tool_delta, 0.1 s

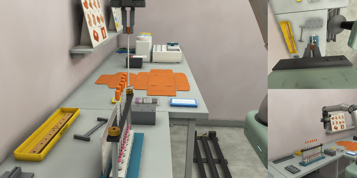R -19 85 934, 0 100 1, 100 0 -9, 11. Camera 442, 0 30 95, 100 0 0

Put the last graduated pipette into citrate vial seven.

R459506478500500500499
